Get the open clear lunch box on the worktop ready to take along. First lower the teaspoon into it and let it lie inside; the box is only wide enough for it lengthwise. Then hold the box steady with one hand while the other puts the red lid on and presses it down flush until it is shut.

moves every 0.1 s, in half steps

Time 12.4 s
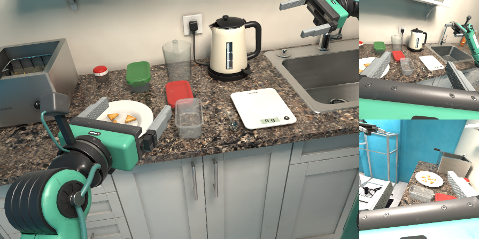C536 R568571458404507475474465590110e673633432 L472567361532507594595501467110e467631246

R502498498 L502498498
R498500498498502500500
R496504500496506498495
R490512503495512494500
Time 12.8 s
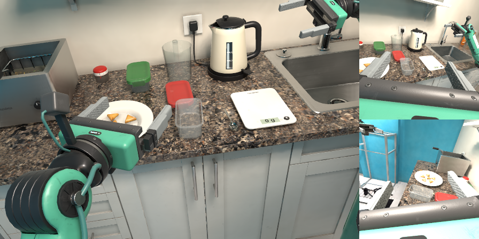C536 R567572459403508478476467591105e673633432 L472567361532507594595501467110e467631246

R484522505489520489491
R477528506485526487500
R475532508485528487496
R475532510483528487500
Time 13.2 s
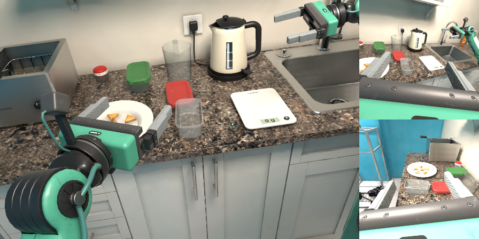C536 R561579461401516495492480598097e679630430 L472567361532507594595501467110e467631246

R475532510483530485495
R477532508483530485500
R477534508483528487496
R477534508483528485500
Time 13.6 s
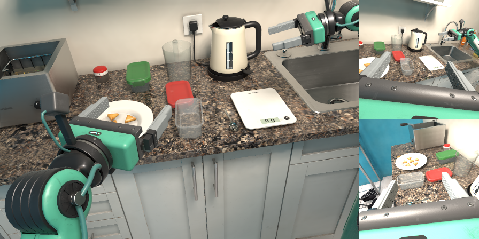C536 R556586464405528514513493599088e684622433 L472567361532507594595501467110e467631246

R477532508483530485496
R479532506483530485500
R479534506481528484496
R479532506481530484500e484440553
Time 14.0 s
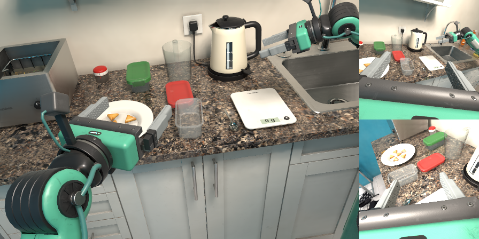C536 R550594466414542530534503594080e682613441 L472567361532507594595501468110e467631246

R482530505483530485495
R484528503483528487500
R484526503485524487500
R488524501487522487496
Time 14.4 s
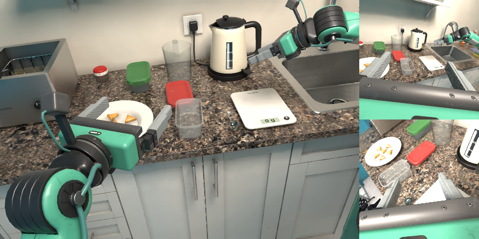C536 R546601467427554541553509584071e677596453 L472567361532507594595501468110e467631246

R494518502489520491500
R496514502491516493500
R496514500491514493500
R494514500491514491496
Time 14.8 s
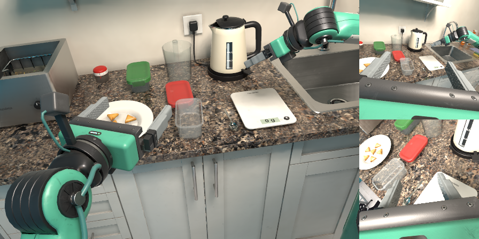C536 R545604468436561546564511576067e670593458 L472567361532507594595501467110e467631246

R490518499487520489500
R486524499485526487495
R484526497483528485500
R486524497483530485496
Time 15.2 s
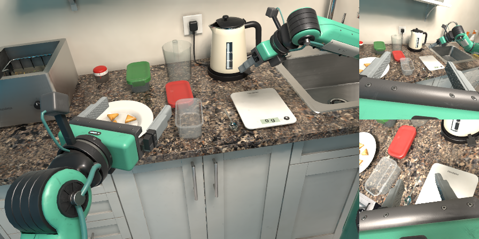C536 R542610468452573548579512560058e652608462 L472567361532507594595501468110e467631246

R482530495485528485500
R473540490485528487493e411530509
R457554481485530487500e407512513
R446566470485530485493e403500514
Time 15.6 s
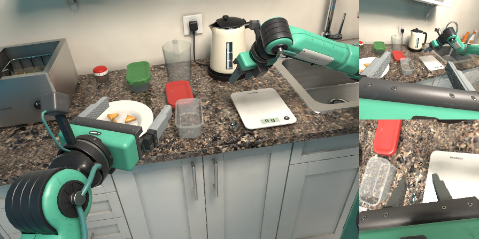C536 R534620465471583548591509540044e632615465 L472567361532507594595501468110e467631246

R449566460485530485500e407494511
R460558453487530487494e413494505
R473554458489528487500e431492505 L502498496
R484558469489524489500e452490502
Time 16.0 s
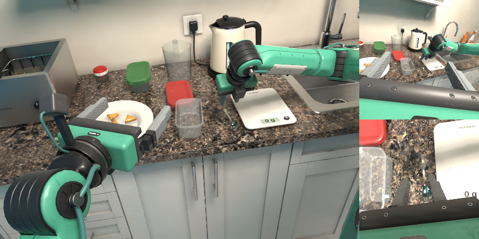C536 R525634457491589544598501518038e614613466 L472567361532507594595501468110e467631246

R495564486493514493500e485484507
R504568496496504498500e509480509
R510554505e519476512
R511536507e515478509
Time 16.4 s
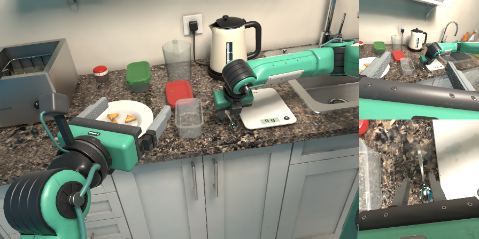C536 R526647457494590543599500514038e614609468 L472567361532507594595501468110e467631246

R508516505e507484507
R502504500498500500500
hold
hold
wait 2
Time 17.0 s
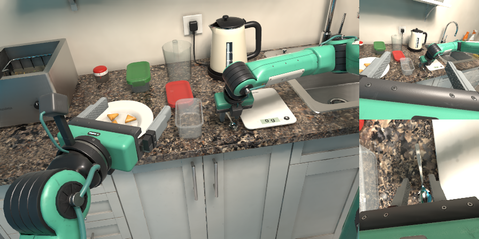C536 R526648457494591542599500514038e615607469 L472567361532507594595501467110e467631246

R504496498
hold
R504496498
hold
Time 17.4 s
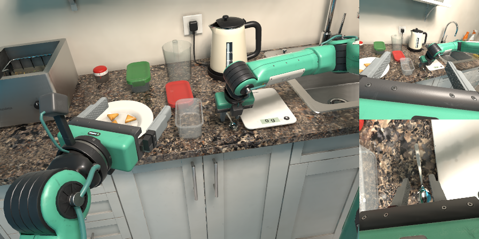C536 R526648457494591542599500514038e615607469 L472567361532507594595501467110e467631246

hold
hold
R500498502500500500481
R502500506
R503502508
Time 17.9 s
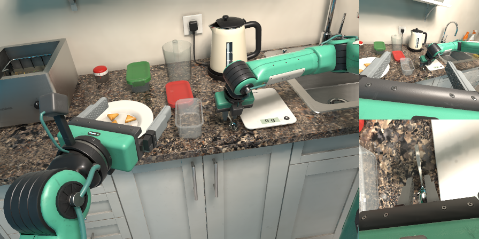C536 R526648458494591542599500514019e615606469 L472567361532507594595501467110e467631246

R503502510
R501502510
R501502510
R501502510500502500500
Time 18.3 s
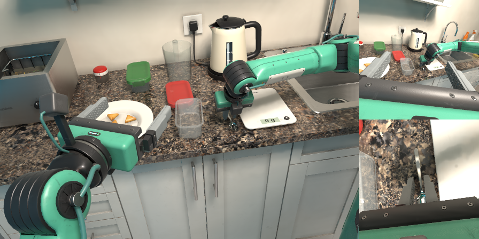C536 R526649460495591542599500514019e616606469 L472567361532507594595501467110e467631246

R503502510
R504504506
R502506502
R502508500
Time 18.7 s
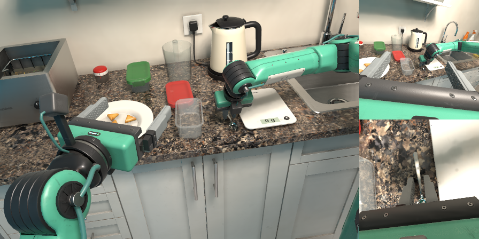C536 R527650462495591542599500513019e617606469 L472567361532507594595501467110e467631246

R502510498
R502510498
R502510498
R502498498
